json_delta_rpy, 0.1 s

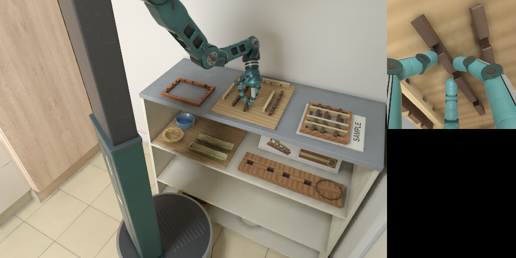R 507 -8 32, -1 0 -100, 43 90 0, 30, tips 0 -29 152, 10 6 153, -26 15 153. Base. Camera -279 -787 756, 40 65 -64, 84 -54 -2

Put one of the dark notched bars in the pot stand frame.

{"arm": {"grip": 0.10, "thumb": {"thumb_x": 0.0, "thumb_y": 1.1, "thumb_z": 0.1}, "index": {"index_x": -1.3, "index_y": -0.2, "index_z": -0.9}}}
